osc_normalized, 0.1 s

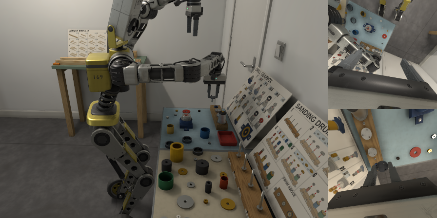R 533 -71 114, 1 0 -100, -98 19 -1, 31. L 401 -47 452, 0 0 -100, 0 100 0, 110. Base. Camera 83 -1243 613, 13 89 -43, 99 -15 0

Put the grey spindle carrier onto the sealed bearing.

[-0.119, -0.076, 0.004, 0.000, 0.000, 0.000, 1.00, 0.000, 0.000, 0.000, 0.000, 0.000, 0.000, -1.00, 0.000, 0.000, 0.000]
